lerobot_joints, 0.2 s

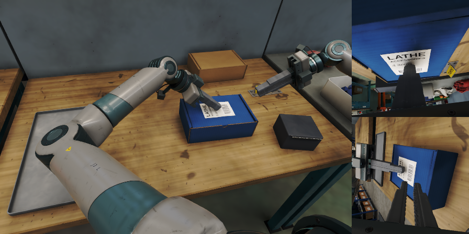R joints 63 46 -58 93 117 -65 -146, 639 -117 153, 0 85 -53, 0 -53 -85, 13. L joints 64 37 -65 94 104 -61 -46, 639 38 97, 0 -77 -64, 100 0 0, 0. Torso joints 625. Base. Camera 71 323 612, 71 -17 -69, -18 -98 5
{"right_j1.pos": 63.1, "right_j2.pos": 45.7, "right_j3.pos": -58.3, "right_j4.pos": 93.3, "right_j5.pos": 117.3, "right_j6.pos": -64.6, "right_j7.pos": -145.6, "right_grip.pos": 10, "left_j1.pos": 64.4, "left_j2.pos": 37.3, "left_j3.pos": -64.9, "left_j4.pos": 94.0, "left_j5.pos": 104.1, "left_j6.pos": -61.2, "left_j7.pos": -45.6, "left_grip.pos": 0, "t1.pos": 624.8, "forward.pos": 0.0, "left.pos": 0.0, "turn_left.pos": 0.0}

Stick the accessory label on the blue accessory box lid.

{"right_j1.pos": 66.1, "right_j2.pos": 48.0, "right_j3.pos": -58.7, "right_j4.pos": 92.6, "right_j5.pos": 118.2, "right_j6.pos": -68.4, "right_j7.pos": -145.2, "right_grip.pos": 10, "left_j1.pos": 65.3, "left_j2.pos": 33.0, "left_j3.pos": -66.7, "left_j4.pos": 93.4, "left_j5.pos": 100.7, "left_j6.pos": -59.5, "left_j7.pos": -41.6, "left_grip.pos": 0, "t1.pos": 625.1, "forward.pos": -0.3, "left.pos": 0.0, "turn_left.pos": 0.0}
